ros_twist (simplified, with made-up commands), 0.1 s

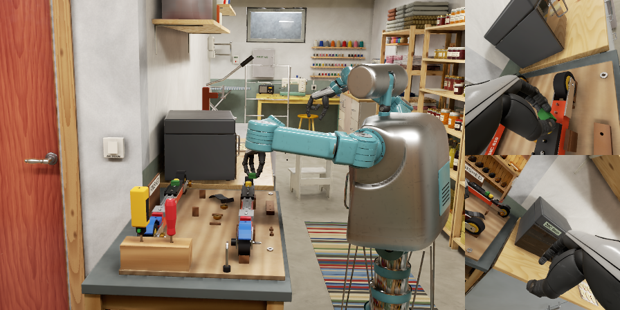R 460 -308 1217, 17 5 -98, 95 26 18, 21, tips 15 22 125, 15 72 126, 6 44 74. L 527 86 1028, 0 0 -100, -97 26 0, 18, tips 16 -31 123, 23 -58 123, 7 -71 126. Base. Camera -410 1676 1495, 54 -82 -21, -84 -55 1

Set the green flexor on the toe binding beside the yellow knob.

right_twist: {linear: {x: 0.000, y: 0.000, z: 0.000}, angular: {x: 0.00, y: 0.00, z: 0.00}}
right_gripper: {position: 0.022}
right_thumb: {thumb_x: 0.000, thumb_y: 0.000, thumb_z: 0.000}
right_index: {index_x: 0.000, index_y: 0.000, index_z: 0.000}
right_middle: {middle_x: 0.000, middle_y: 0.000, middle_z: 0.000}
left_twist: {linear: {x: -0.006, y: 0.043, z: 0.028}, angular: {x: -0.01, y: 0.00, z: 0.74}}
left_gripper: {position: 0.003}
left_thumb: {thumb_x: 0.000, thumb_y: 0.000, thumb_z: 0.000}
left_index: {index_x: 0.000, index_y: 0.000, index_z: 0.000}
left_middle: {middle_x: 0.000, middle_y: 0.000, middle_z: 0.000}
cmd_vel: {linear: {x: 0.000, y: 0.000}, angular: {z: 0.00}}
